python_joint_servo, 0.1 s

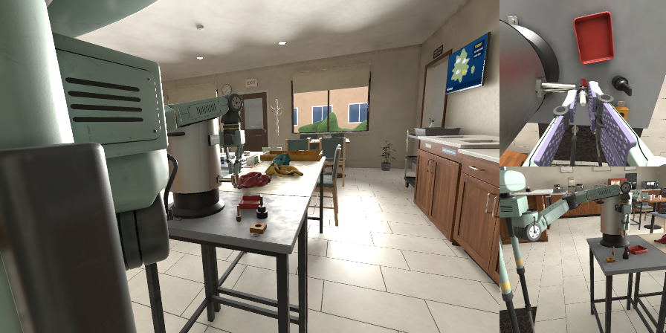R joints -51 109 86 68 73 100 -26, 810 158 174, 0 0 -100, 12 -99 0, 16. Torso joints 606. Base. Camera 58 -265 338, 89 42 -18, 42 -91 -5
arm.servo_j([-0.895, 1.904, 1.502, 1.193, 1.280, 1.749, -0.458])
arm.gripper.move(0.016)
torso.move(0.606)
base.move(0.000, 0.000, 0.000)

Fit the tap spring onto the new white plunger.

arm.servo_j([-0.896, 1.904, 1.502, 1.194, 1.280, 1.748, -0.459])
arm.gripper.move(0.028)
